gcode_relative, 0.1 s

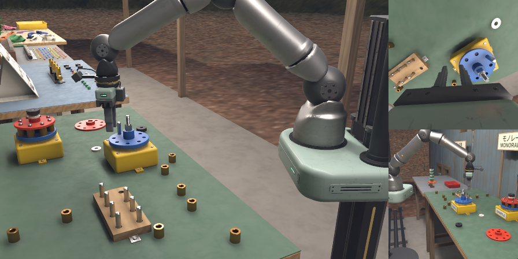R 651 -20 155, 0 0 -100, -4 -100 0, 29. Base. Camera 434 1013 527, -3 -94 -35, -100 3 0

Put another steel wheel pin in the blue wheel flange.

G91 G1 X0.8 Y22.2 Z-3.5
